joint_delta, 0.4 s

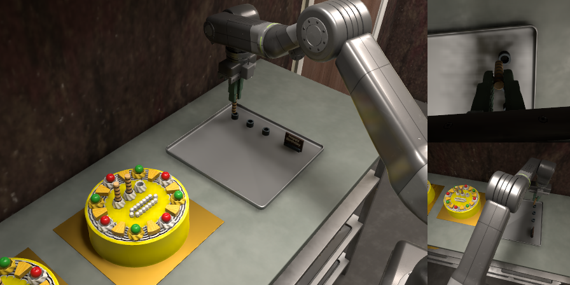R joints 23 67 37 0 76 -15, 693 -344 88, 0 0 -100, -14 -99 0, 12. Torso joints 438. Base. Camera 206 617 813, 38 -67 -64, -85 -52 3

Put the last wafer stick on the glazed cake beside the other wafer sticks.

R434426597500478566499 B500500500
